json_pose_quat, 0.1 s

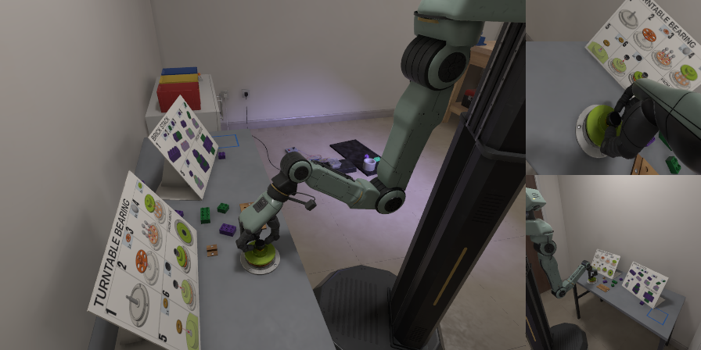R 449 267 50, 0 0 -100, 73 69 0, 20, tips 23 29 129, 23 84 130, 8 52 90, -13 48 80. Base. Camera 267 847 716, 23 -79 -56, -96 -28 0
{"arm": {"position": [0.449, 0.267, 0.050], "rotation": [0.000, -0.396, -0.918, 0.001], "gripper": 0.020, "thumb": [0.023, 0.029, 0.129], "index": [0.023, 0.084, 0.130], "middle": [0.008, 0.052, 0.090], "ring": [-0.013, 0.048, 0.080]}, "base": [0.000, 0.000, 0.000]}

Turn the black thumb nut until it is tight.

{"arm": {"position": [0.445, 0.249, 0.051], "index": [0.023, 0.084, 0.131], "middle": [0.008, 0.052, 0.089]}}
